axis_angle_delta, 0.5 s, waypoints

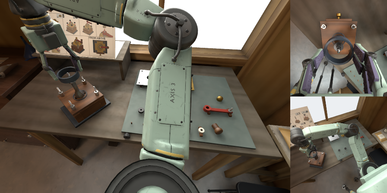R 563 335 211, 0 0 -100, 81 -58 0, 69. Base. Camera 234 10 486, 66 9 -75, 13 -99 0

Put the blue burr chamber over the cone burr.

position: 0.0 0.0 -6.2; rotation: 0.79 0.33 -0.52 0.1; gripper: 5.9
base: 0.0 0.0 0.0
